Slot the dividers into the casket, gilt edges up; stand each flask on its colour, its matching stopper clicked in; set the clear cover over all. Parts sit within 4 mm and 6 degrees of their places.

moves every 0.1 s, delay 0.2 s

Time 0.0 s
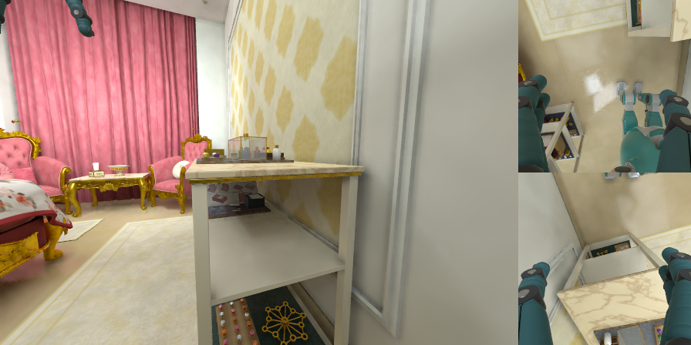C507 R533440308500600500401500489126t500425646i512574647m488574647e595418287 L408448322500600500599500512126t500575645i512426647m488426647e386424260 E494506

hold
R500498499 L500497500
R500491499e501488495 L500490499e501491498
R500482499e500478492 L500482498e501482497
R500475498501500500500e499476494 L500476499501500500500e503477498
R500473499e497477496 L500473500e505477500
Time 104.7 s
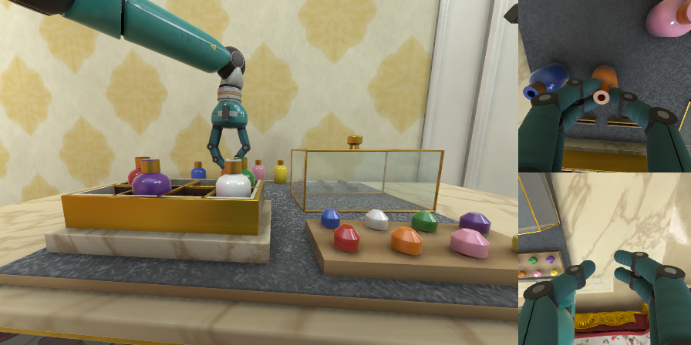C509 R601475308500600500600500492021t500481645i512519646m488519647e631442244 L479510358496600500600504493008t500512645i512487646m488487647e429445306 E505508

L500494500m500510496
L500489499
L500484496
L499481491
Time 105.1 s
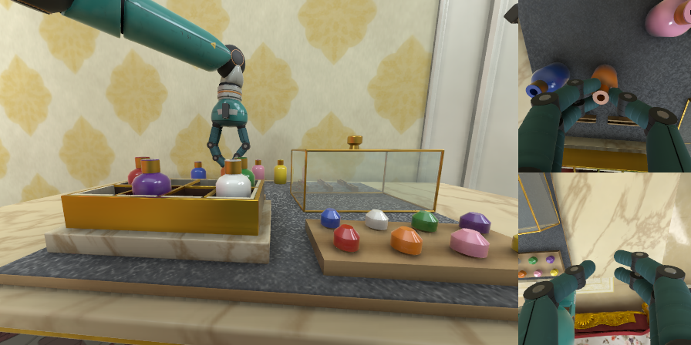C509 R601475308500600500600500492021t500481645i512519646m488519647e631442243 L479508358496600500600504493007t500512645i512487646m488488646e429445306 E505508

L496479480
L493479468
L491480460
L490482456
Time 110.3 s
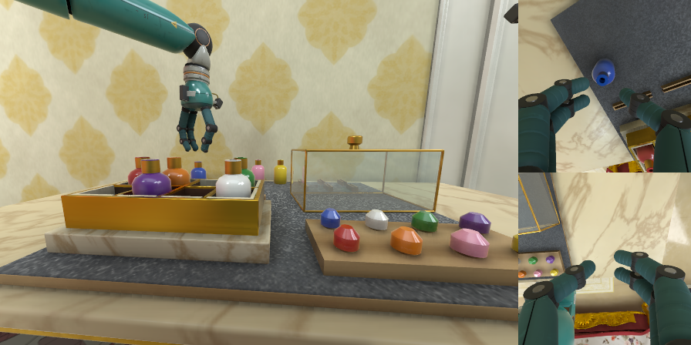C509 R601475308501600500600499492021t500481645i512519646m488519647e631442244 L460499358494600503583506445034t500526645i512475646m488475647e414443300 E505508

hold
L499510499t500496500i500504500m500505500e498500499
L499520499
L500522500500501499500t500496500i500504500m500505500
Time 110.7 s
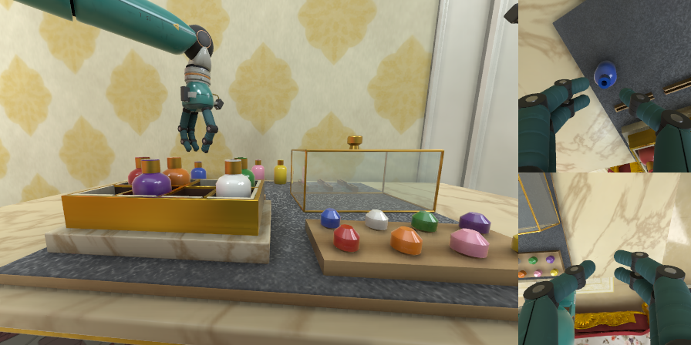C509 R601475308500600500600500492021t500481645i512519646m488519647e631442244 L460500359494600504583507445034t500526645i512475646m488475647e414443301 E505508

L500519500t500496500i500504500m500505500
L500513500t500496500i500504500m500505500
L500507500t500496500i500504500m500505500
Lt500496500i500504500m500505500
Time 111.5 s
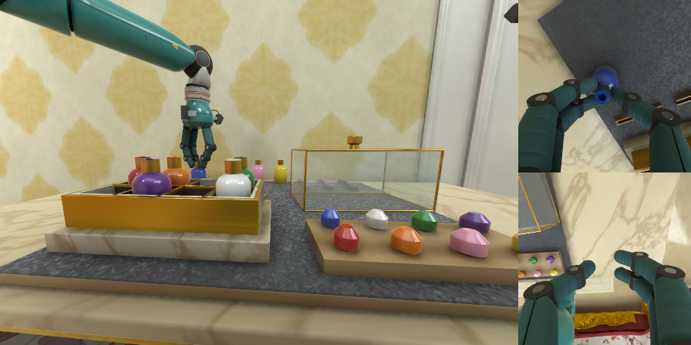C509 R601475308500600500600500492021t500481645i512519646m488519647e631442244 L459510358495600504582506444013t500516645i512484646m488487647e412446301 E505508

Li500505500m500500499
Lt500495498i500503499m500505498
L500499500t500489496i500504497m500509497
L500494500i500504498
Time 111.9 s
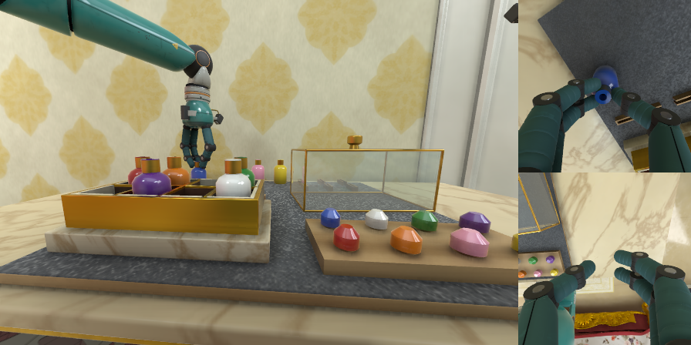C509 R601475308500600500600500492021t500481645i512519646m488519647e631442244 L459510358495600504582506444011t500516645i512488647m488487646e412446301 E505508

L500487499
L500481494i500505498
L499477488t500492497
L499474476t500491497i500506498m500509497
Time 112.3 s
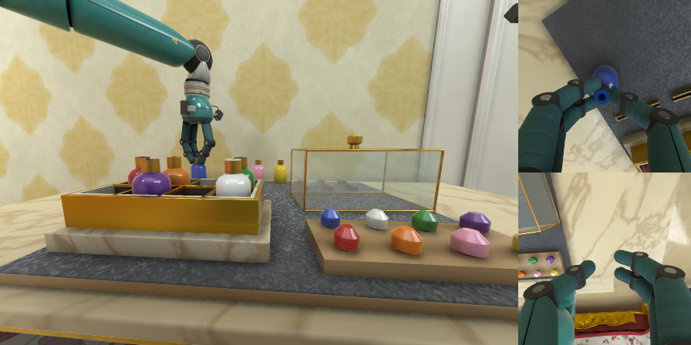C509 R601475308500600500600500492021t500481645i512519646m488519647e631442244 L459506358495600504583506444008t500513645i512488646m488488646e412445301 E505508

L498471464t500490495i500507497m500510496
L498471457t500488495i500508497m500511496e479481480
L497473454e480482479
L497475453e481486480
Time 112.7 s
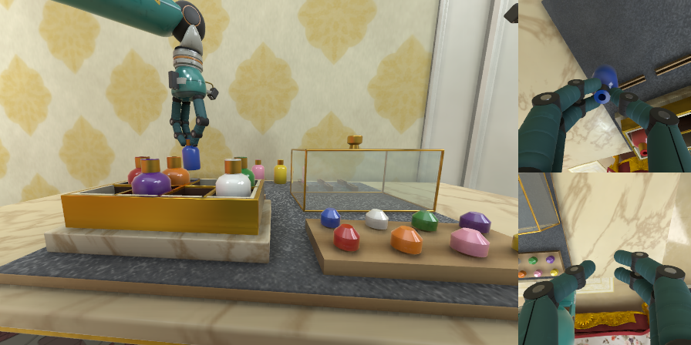C509 R601475308500600500600500492021t500481645i512519646m488519647e631442244 L459494346495600504583506444007t500513645i512488646m488489646e407439296 E505508

L497477452e481489480
L498479450e483489480
L498482449
L498487449
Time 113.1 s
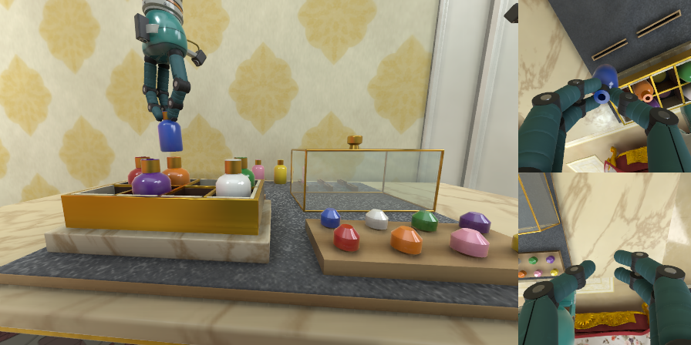C509 R601475308500600500600500492021t500481645i512519646m488519647e631442244 L458484325495600505583506444007t500513645i512488646m488489647e397433286 E505508

L497494451
L498503459
L499512470
L500523483e495504497
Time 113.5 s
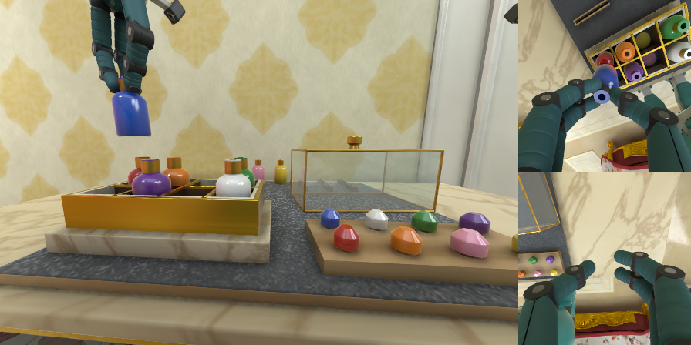C509 R601475308500600500600500492021t500481645i512519646m488519647e631442244 L457479303495600505583507444007t500513645i512488646m488489647e390430278 E505508

L499530493e498505500
L500525498
L500517500500500500500
L500509500
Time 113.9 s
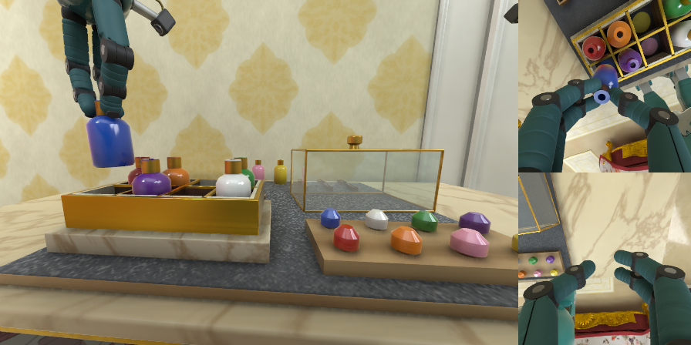C509 R601475308500600500600500492021t500481645i512519646m488519647e631442244 L457490296495600504583506444007t500513645i512488646m488489647e387432276 E505508

hold
hold
Li500507497m500512495
L500500500
L500502500499500502500
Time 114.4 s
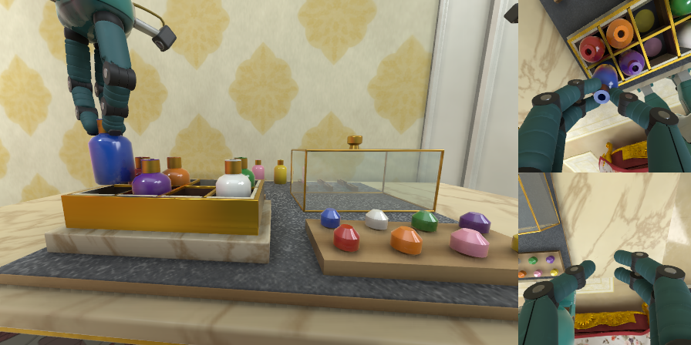C509 R601475308500600500600500492021t500481645i512519646m488519647e631442244 L457493296495600504583506444007t500513645i512488646m488489647e387433277 E505508

L501505499498500503500
L501512500
L500517500
L500518500
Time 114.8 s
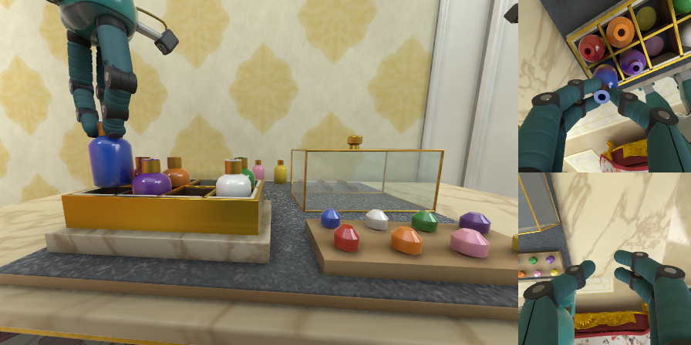C509 R601475308500600500600500492021t500481645i512519646m488519647e631442244 L457494296493600502582507444007t500513645i512488646m488489646e389433278 E505508

L500517500
L500513500
L500508500
L500504500
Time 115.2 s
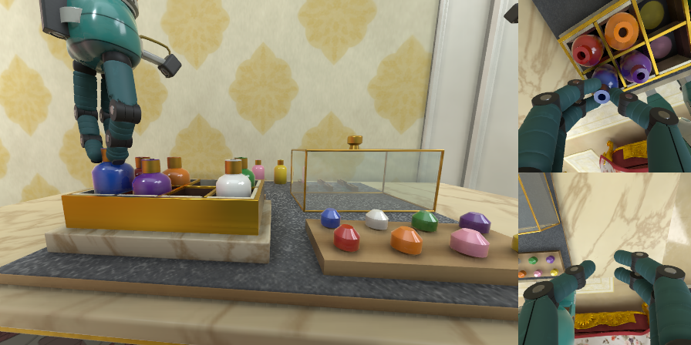C509 R601475308500600500600500492021t500481645i512519646m488519647e631442244 L457502296492600502582507444007t500513645i512488646m488489646e389436281 E505508

hold
hold
Lt500492497i500505498m500509496
L500499500t500497499i500502499m500503499
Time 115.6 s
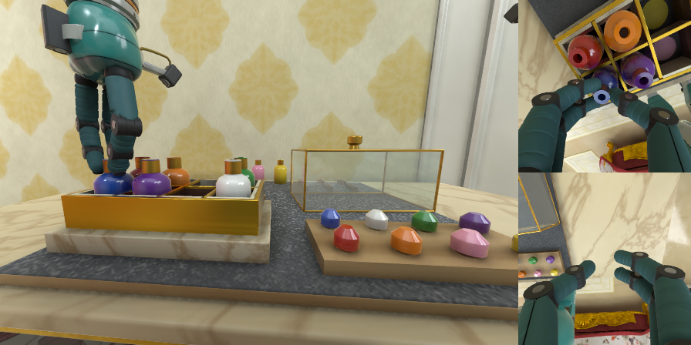C509 R601475308500600500600500492021t500481645i512519646m488519647e631442244 L457504296492600502582507444007t500513645i512488646m488489646e389437281 E505508

Lt500501500i500499500m500499500
Lt500502500i500498500m500498500
Lt500503500i500497500m500497500
L500498500t500504500i500496500m500496500
L500493500t500511500i500488500m500488500
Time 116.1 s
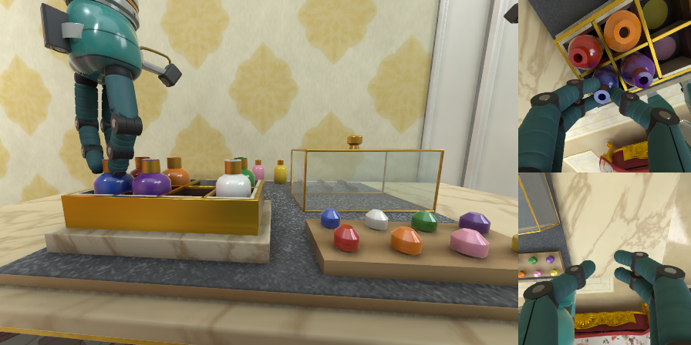C509 R601475308500600500600500492021t500481645i512519646m488519647e631442244 L457504296492600502582507444011t500515645i512486646m488487647e389437281 E505508

L500487500t500509500i500490500
L501482501e502491496
L502480504
L508483514500503500500t500501500
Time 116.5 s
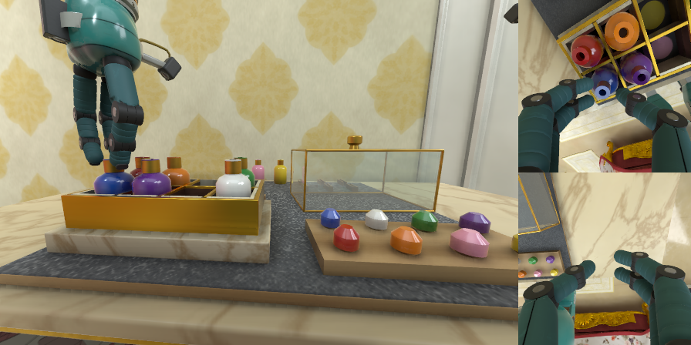C509 R601475308500600500600500492021t500481645i512519646m488519647e631442244 L457501296493600502582507444029t500524645i512477646m488478647e389436280 E505508

L514488526501505500500
L520494537502507499500
L524497544502508498500e525499520
L526499547502509498500e526500520
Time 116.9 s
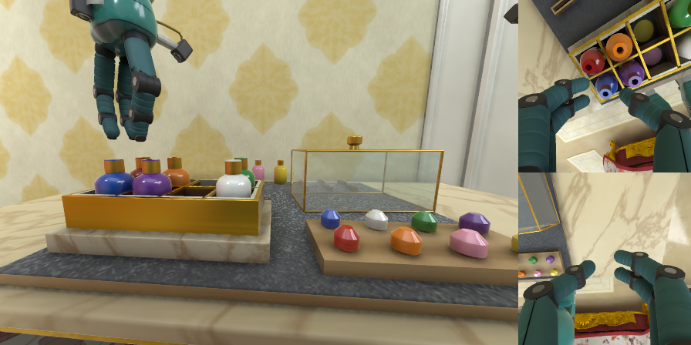C509 R601475308501600500600500492021t500481645i512519646m488519647e631442244 L460494303493600503580508441034t500526645i512475646m488475647e393433282 E505508

L526501547503509498500e527503520
L525503547503509498500e528506520
L525504547503509497500e529507519
L526504547503508497500
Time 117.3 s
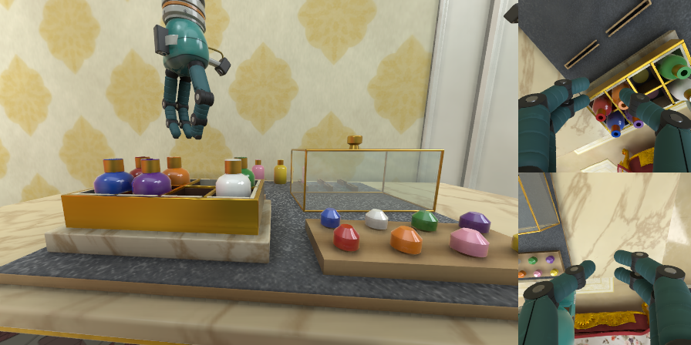C509 R601475308501600500600499492021t500481645i512519646m488519647e631442244 L471493323496600506572507431034t500526645i512475646m488475647e404434292 E505508

L526505547503508497500
L525505547503509498500
L525505547502509497500
L526506547502509497500
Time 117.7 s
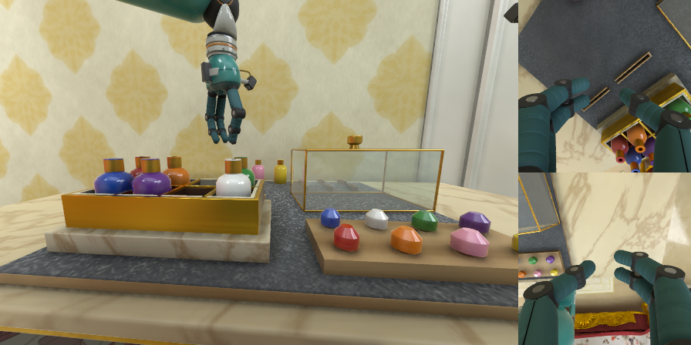C509 R601475308501600500600499492021t500481645i512519646m488519647e631442244 L482495344501600509563507422034t500526645i512475646m488475647e418438300 E505508

L525507547503509497500
L522506542503508498500
L519505537502507498500
L515504527503505498500
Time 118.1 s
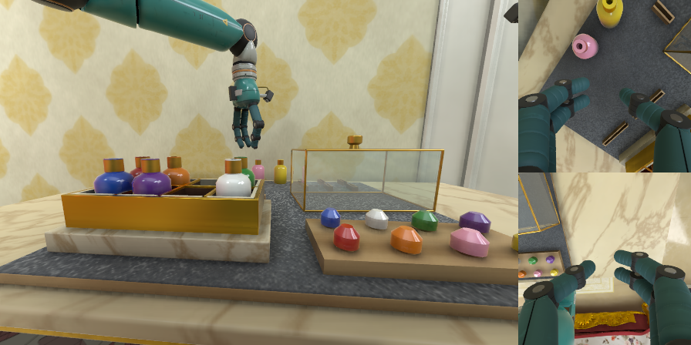C509 R601475308501600500600499492021t500481645i512519646m488519647e631442244 L493497365506599511552506415034t500526645i512475646m488475647e436445307 E505508

L509503516504503498500
L503501508
L501500503502500499500
hold
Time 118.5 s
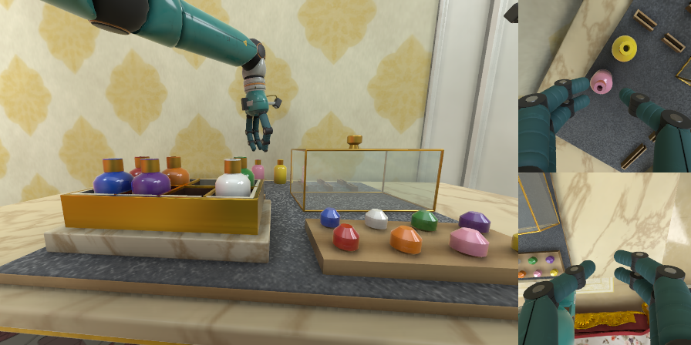C509 R601475308501600500600500492021t500481645i512519646m488519647e631442244 L500499376510599513545508411034t500526645i512475646m488475647e452450308 E505508

hold
L496510499499500501500t500499500i500501500m500502500
L492520499497500501500t500495500i500504500m500505500
L494522500m500505500
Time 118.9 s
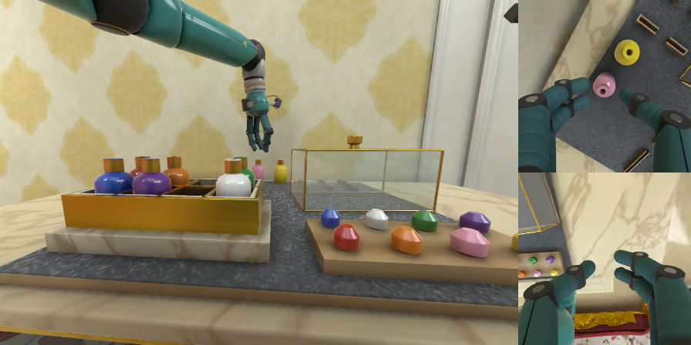C509 R601475308500600500600500492021t500481645i512519646m488519647e631442244 L500499377510598515545509411034t500526645i512475646m488475647e451450308 E505508

L498518500t500495500i500504500m500505500
L500512500t500495500i500504500m500505500
L499507500t500496500i500504500m500505500
L500503500t500496500i500504500m500505500
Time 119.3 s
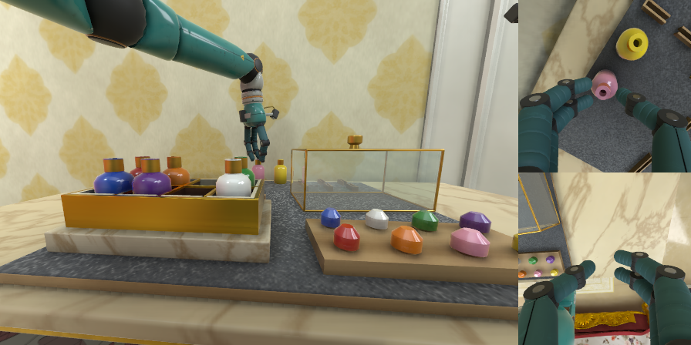C509 R601475308500600500600500492021t500481645i512519646m488519647e631442244 L498507377510599512545507411025t500521645i512478646m488480647e449454309 E505508

L500501500t500496500i500504500m500505500
Lt500496500i500504500m500505500
Lt500496500i500504500m500505499
Lt500498500i500504500m500501499
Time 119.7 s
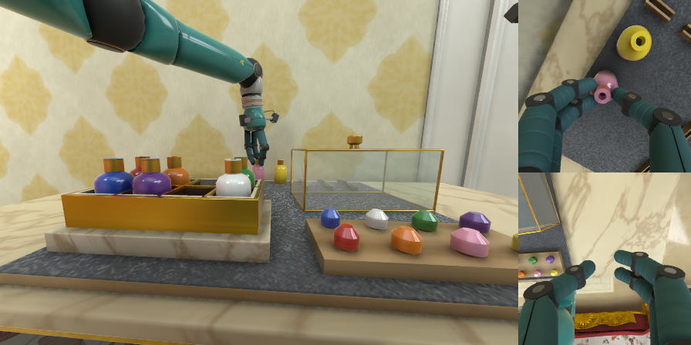C509 R601475308500600500600500492021t500481645i512519646m488519647e631442244 L498510377510599512545507411015t500516645i512483646m488485647e449455309 E505508

Lt500501500i500504500
Li500504501
L500499500t500496498i500501499m500504499
L500494500t500490496i500503498m500507498
L500489499t500491497m500506498
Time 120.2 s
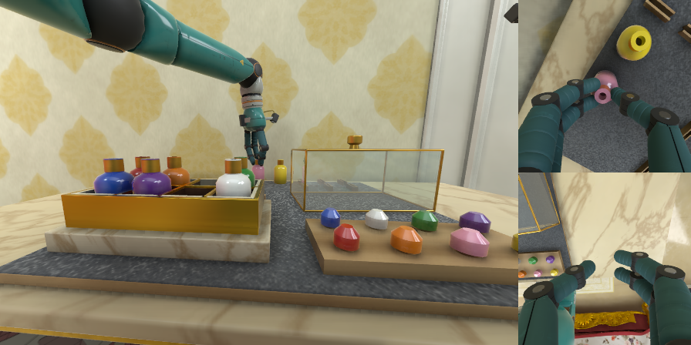C509 R601475308500600500600500492021t500481645i512519646m488519647e631442244 L498509377510599512545507411011t500515646i512487647m488486646e449455309 E505508

L499485495t500491497i500504498m500507498
L497482490i500505498m500508497
L495481479t500491497i500506498m500509497e476480497
L493481467t500490496i500507497m500510496
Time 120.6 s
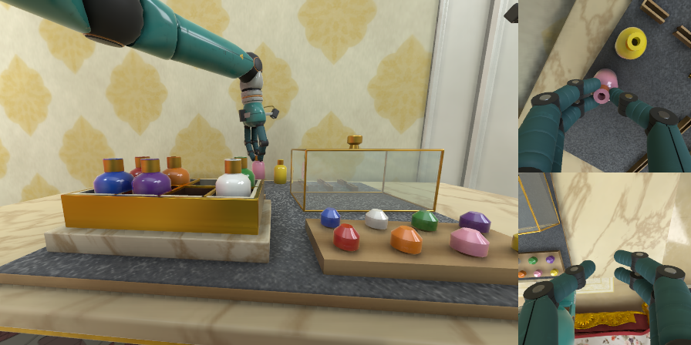C509 R601475308500600500600500492021t500481645i512519646m488519647e631442244 L498505376510599512545507411008t500513645i512488646m488487647e448453309 E505508

L491483458t500489495i500508497m500511496
L490484454
L489485453
L489486452499500501500
